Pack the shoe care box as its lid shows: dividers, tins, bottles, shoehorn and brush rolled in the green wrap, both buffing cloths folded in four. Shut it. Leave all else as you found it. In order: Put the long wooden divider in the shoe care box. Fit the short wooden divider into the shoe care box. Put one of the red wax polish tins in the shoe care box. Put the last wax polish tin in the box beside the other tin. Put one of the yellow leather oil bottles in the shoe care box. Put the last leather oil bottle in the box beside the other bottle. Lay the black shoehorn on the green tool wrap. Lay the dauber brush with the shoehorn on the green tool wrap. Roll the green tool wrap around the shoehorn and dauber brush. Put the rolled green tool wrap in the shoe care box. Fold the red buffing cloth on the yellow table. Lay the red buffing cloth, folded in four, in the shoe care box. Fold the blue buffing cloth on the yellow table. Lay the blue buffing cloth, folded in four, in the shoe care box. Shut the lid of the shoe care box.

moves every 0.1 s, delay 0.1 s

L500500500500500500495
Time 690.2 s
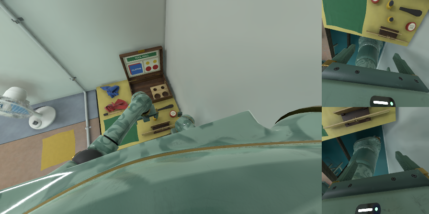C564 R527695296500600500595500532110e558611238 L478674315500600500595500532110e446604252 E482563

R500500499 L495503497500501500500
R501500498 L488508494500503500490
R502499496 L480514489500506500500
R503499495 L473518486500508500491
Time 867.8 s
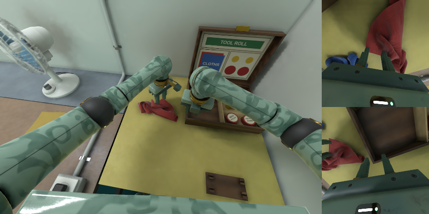C555 R533620326502599514595502469035e594580283 L499632354500600500428500431035e454577297 E503554

L499504501500501500500
L499508503500503499500
L499509503500504499500
L498508503501503500500
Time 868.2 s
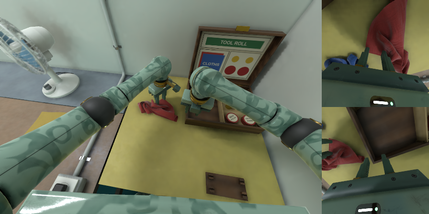C555 R533621326502599514595502469035e594580283 L499634355500600500426500433035e455577297 E503554

L499505502501502500500
hold
hold
hold
L500500499
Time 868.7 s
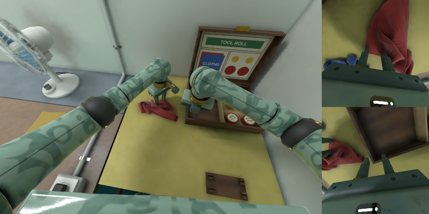C555 R533621326502599514595502469035e594580283 L498636356500600500424500435035e455577297 E503554

L500501499
L500502500
L500503500500500500497
L500503500500500500508
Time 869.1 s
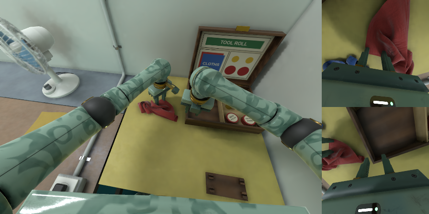C555 R533621326502599514595502469035e594580283 L498637356500600500424501435034e455577297 E503554

L499503499
L499503499500500500493
L498503498
L498503498499500500490
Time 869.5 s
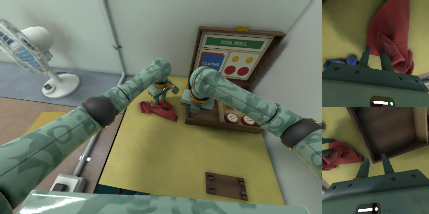C555 R533621326502599514595502469035e594580284 L498637356500600501424501435026e455577297 E503554

L497503497
L497503497500500500494
hold
L497503498500500500495
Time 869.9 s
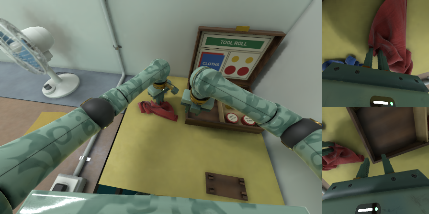C555 R533621326502599514595502469035e594580284 L498637355501600501424501435015e454578297 E503554

L497503497
L497503497499500500497
L496503497
L496503497499500501495
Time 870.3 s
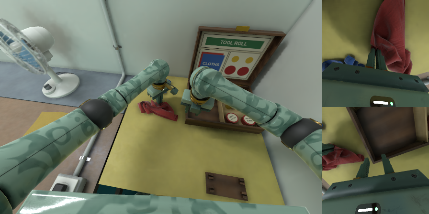C555 R533621326502599514595502469035e594580284 L497637355501600500424501435006e453578297 E503554

L497503497
L497503497
hold
L498503498500499500500
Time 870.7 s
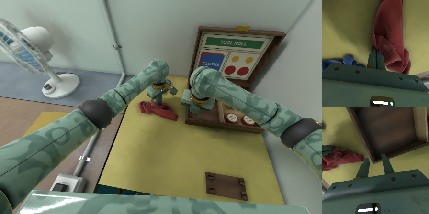C555 R533621326502599514595502469035e594580284 L496637354500600500424500435002e452579296 E503554

hold
hold
hold
L499496499
L498492499
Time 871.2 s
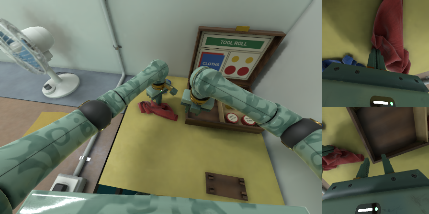C555 R533621326502599514595502469035e594580284 L496637354501600500425501434002e452579296 E503554

L498486500
L498483500
L498480500
L497480500
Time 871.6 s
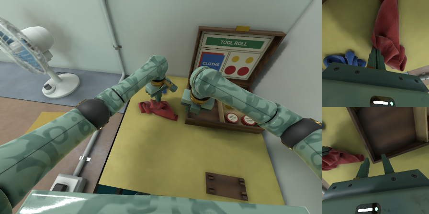C555 R533620326502599514595502469035e594580283 L496631354500600500425501434002e450579297 E503554

L494482501500498500500
L492484501499496500500
L489485501499494501500
L487485502500493501500
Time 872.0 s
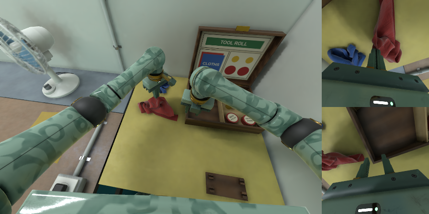C555 R533620326502599514595502469035e594580283 L493623354501600500427500431002e448578298 E503554

L486485502500492500500
L485486502499492500500
L485487501499492501500
L485486501500492501500
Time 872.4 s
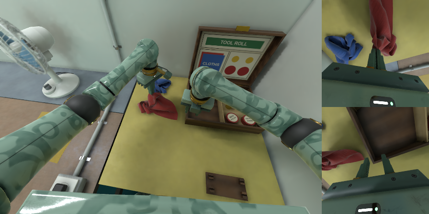C555 R533620326502599514595502469035e594580283 L487617355500600500436500423002e443576299 E503554

L486486500500490500500
L486486499499490500500
L489489499499492500500
L492492499500494500500
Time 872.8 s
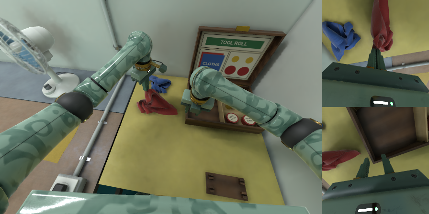C555 R533620326502599514595502469035e594580283 L481611355500600499447499415002e438575300 E503554

hold
hold
hold
L500500499500499500500
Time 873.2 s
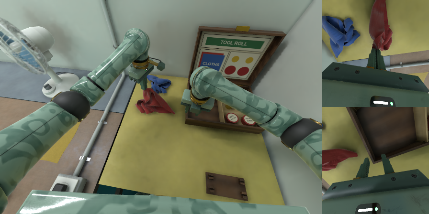C555 R533621326502599514595502469035e594580283 L479610355500600500450500413002e436574300 E503554

hold
hold
L500499500
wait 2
L501493498503500498500
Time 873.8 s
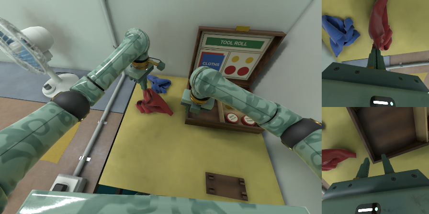C555 R533621326502599514595502469035e594580283 L479610355500600500451500413002e436574300 E503554

L501486497506499495500
L502480496508498492500
L502477496509498491500
L502475495510498491500
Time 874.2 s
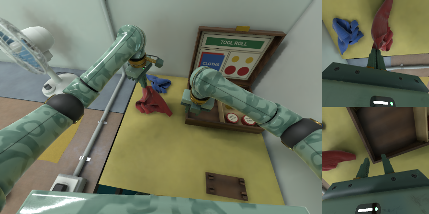C555 R533620326502599514595502469035e594580283 L480604354508599509453512413002e431576299 E503554

L502474495510498490500
L502474495510498490500e488508492
L502473495511498490500e491509492
L502473495511498490500
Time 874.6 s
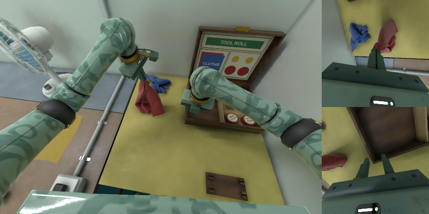C555 R533621326502599514595502469035e594580283 L481593352521594525458532415002e424578296 E503554

L502473496511498491500
L502473496511498490500
L502473495511498490500
L502473495511498490500e497508493
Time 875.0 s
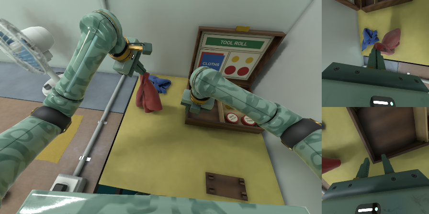C555 R533621326502599514595502469035e594580283 L481581350533585541467551421002e421581293 E503554

L502473495511498490500e500509494
L502472495511498490500e500508494
L502473495510498491500e500507495
L501478496508499493500
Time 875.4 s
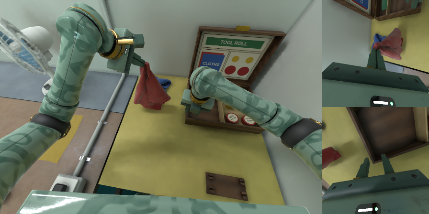C555 R533620326502599514595502469035e594580283 L482570348542572555478567430002e419584290 E503554

L501485497506499495500
L500492499504499497500
L500497499
hold
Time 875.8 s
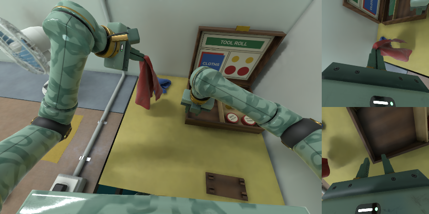C555 R533620326502599514595502469035e594580283 L482564347546565561483574435002e419586289 E503554

hold
hold
hold
hold
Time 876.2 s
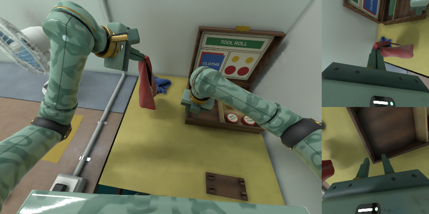C555 R533620326502599514595502469035e594580283 L482564347546565561483574435002e419586289 E503554

hold
hold
hold
hold
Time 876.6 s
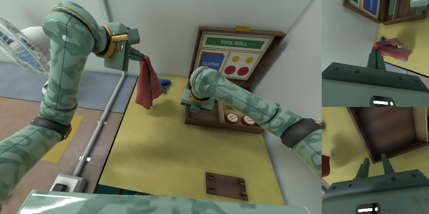C555 R533620326502599514595502469035e594580283 L482564347546565561483574435002e419586289 E503554

hold
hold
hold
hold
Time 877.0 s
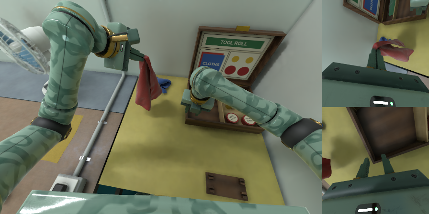C555 R533620326502599514595502469035e594580283 L482564347546565561483574435002e419586289 E503554

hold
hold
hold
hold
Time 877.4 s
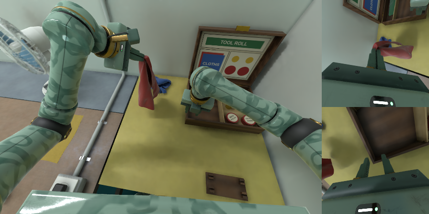C555 R533620326502599514595502469035e594580283 L482564347546565561483574435002e419586289 E503554

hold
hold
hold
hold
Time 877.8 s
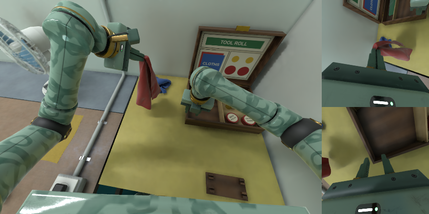C555 R533620326502599514595502469035e594580283 L482564347546565561483574435002e419586289 E503554

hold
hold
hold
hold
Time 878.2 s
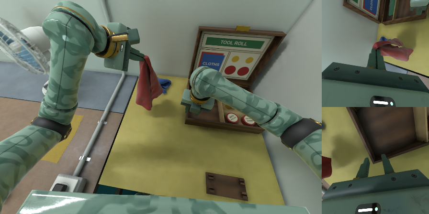C555 R533620326502599514595502469035e594580283 L482564347546565561483574435002e419586289 E503554

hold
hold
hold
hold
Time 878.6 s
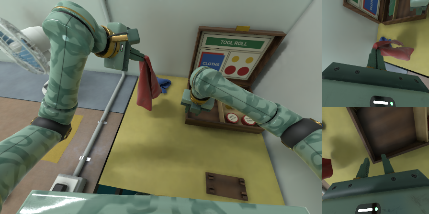C555 R533620326502599514595502469035e594580283 L482564347546565561483574435002e419586289 E503554

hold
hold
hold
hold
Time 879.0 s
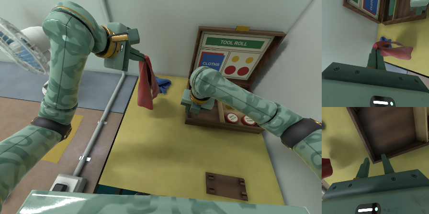C555 R533620326502599514595502469035e594580283 L482564347546565561483574435002e419586289 E503554

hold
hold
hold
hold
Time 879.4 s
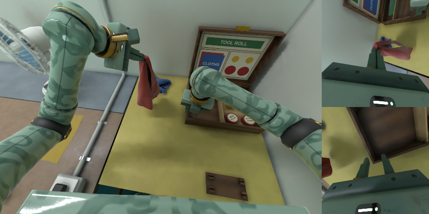C555 R533620326502599514595502469035e594580283 L482564347546565561483574435002e419586289 E503554

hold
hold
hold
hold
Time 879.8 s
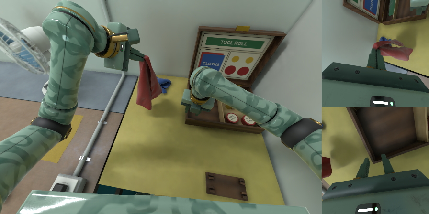C555 R533620326502599514595502469035e594580283 L482564347546565561483574435002e419586289 E503554

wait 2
R500499500500499500500
R500498502500497500500
R499497506501493500500
R499495509503489500500e496505498
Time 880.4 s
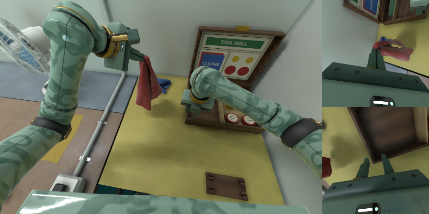C555 R533620327502599514596502471035e594580284 L482564347546565561483574435002e419586289 E503554

R499494512504486499500e494508497
R500492514505482498500e493509497
R500491516506479498500e492510497
R503491519506476497500e491511496
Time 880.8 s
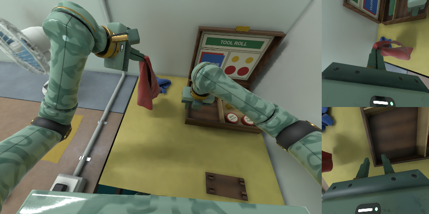C555 R533618332499598519600502492035e592582283 L482564347546565561483574435002e419586289 E503554

R505491520506475495500e490511495
R508492519507474493500e489512494
R511493518507473492500e489513493
R515495518506473491500e490513493
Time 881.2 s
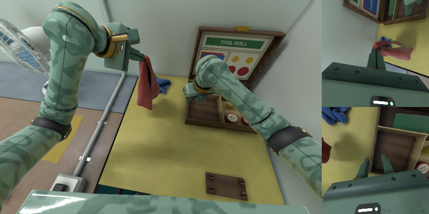C555 R535614340497596527596495528035e588587281 L482564347546565561483574435002e420586289 E503554

R518497516505473490500e489513493
R521500513504474489500e489513492
R522502510502475489500e489512491
R523504507501477489500e489511491
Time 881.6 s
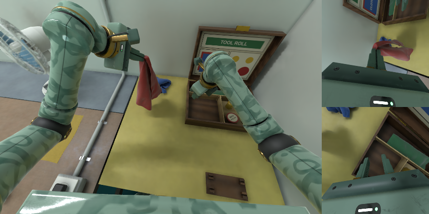C555 R542613347498595533576480562035e583592278 L482564347546565561483574435002e419586289 E503554

R522506505500479489500e490511491
R521508502500481490500e491510492
R520508501499484491500e492509492
R517507499498486493500e493507494
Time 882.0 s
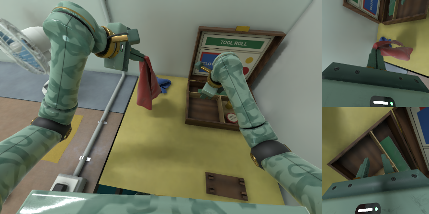C555 R551616350501595533549471582035e579597274 L482564347546565561483574435002e420586289 E503554

R514506498498489494500e495505495
R510505498499492496500e497504496
R506503499499495498500e498503498
R502501499500498499500e498501499
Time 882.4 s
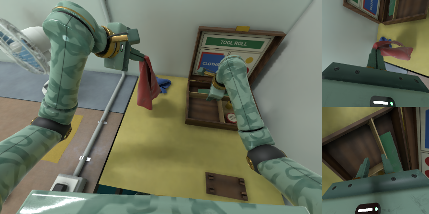C555 R558619350504595531531470590035e577599272 L482564347546565561483574435002e419586289 E503554

hold
hold
hold
hold
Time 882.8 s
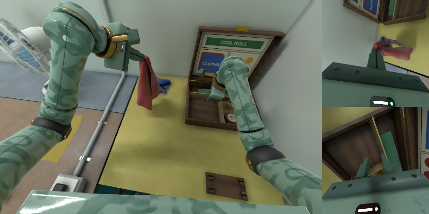C555 R558619350504595531530470591035e576600272 L482564347546565561483574435002e420586289 E503554

L496499504
L492499508
L488498512
L485498515
